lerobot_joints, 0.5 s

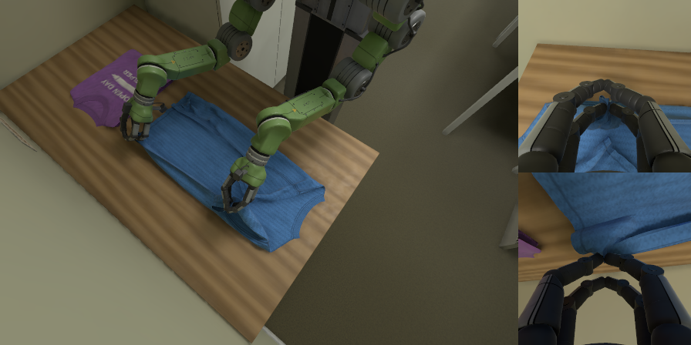R joints 7 -4 28 83 155 81 71, 628 -274 806, 62 -11 -78, 18 98 0, 0, tips 18 -8 144, 18 7 143, -18 5 143, -18 -5 143. L joints -8 -38 69 74 6 -68 125, 584 172 868, 74 8 -66, 11 -99 0, 0, tips 18 3 147, 18 -6 148, -18 -2 146, -18 13 145. Torso joints 664. Base. Camera 703 369 1576, -32 -27 -91, -67 75 1
{"right_j1.pos": 7.0, "right_j2.pos": -3.7, "right_j3.pos": 28.1, "right_j4.pos": 83.3, "right_j5.pos": 154.5, "right_j6.pos": 81.0, "right_j7.pos": 70.7, "right_grip.pos": 0, "right_thumb_x.pos": 18.1, "right_thumb_y.pos": -8.3, "right_thumb_z.pos": 143.7, "right_index_x.pos": 18.4, "right_index_y.pos": 7.2, "right_index_z.pos": 143.3, "right_middle_x.pos": -18.4, "right_middle_y.pos": 4.8, "right_middle_z.pos": 142.7, "right_ring_x.pos": -18.4, "right_ring_y.pos": -4.6, "right_ring_z.pos": 142.6, "left_j1.pos": -8.1, "left_j2.pos": -38.0, "left_j3.pos": 69.1, "left_j4.pos": 73.8, "left_j5.pos": 6.2, "left_j6.pos": -67.9, "left_j7.pos": 125.0, "left_grip.pos": 0, "left_thumb_x.pos": 18.5, "left_thumb_y.pos": 3.3, "left_thumb_z.pos": 147.2, "left_index_x.pos": 18.4, "left_index_y.pos": -5.5, "left_index_z.pos": 148.1, "left_middle_x.pos": -18.4, "left_middle_y.pos": -2.3, "left_middle_z.pos": 146.1, "left_ring_x.pos": -18.4, "left_ring_y.pos": 13.4, "left_ring_z.pos": 145.4, "t1.pos": 663.6, "forward.pos": 0.0, "left.pos": 0.0, "turn_left.pos": 0.0}

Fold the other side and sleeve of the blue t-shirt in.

{"right_j1.pos": 6.5, "right_j2.pos": 3.8, "right_j3.pos": 25.8, "right_j4.pos": 76.2, "right_j5.pos": 155.0, "right_j6.pos": 78.6, "right_j7.pos": 72.2, "right_grip.pos": 0, "right_thumb_x.pos": 18.2, "right_thumb_y.pos": 15.5, "right_thumb_z.pos": 129.5, "right_index_x.pos": 18.4, "right_index_y.pos": -26.9, "right_index_z.pos": 120.2, "right_middle_x.pos": -18.4, "right_middle_y.pos": -27.1, "right_middle_z.pos": 120.6, "right_ring_x.pos": -18.4, "right_ring_y.pos": 26.4, "right_ring_z.pos": 120.6, "left_j1.pos": -7.2, "left_j2.pos": -29.2, "left_j3.pos": 67.4, "left_j4.pos": 66.5, "left_j5.pos": 6.7, "left_j6.pos": -67.3, "left_j7.pos": 123.8, "left_grip.pos": 0, "left_thumb_x.pos": 18.5, "left_thumb_y.pos": -28.9, "left_thumb_z.pos": 124.7, "left_index_x.pos": 18.4, "left_index_y.pos": 39.4, "left_index_z.pos": 112.2, "left_middle_x.pos": -18.4, "left_middle_y.pos": 36.7, "left_middle_z.pos": 114.3, "left_ring_x.pos": -18.4, "left_ring_y.pos": -27.7, "left_ring_z.pos": 118.7, "t1.pos": 663.6, "forward.pos": -35.3, "left.pos": 0.0, "turn_left.pos": 0.0}
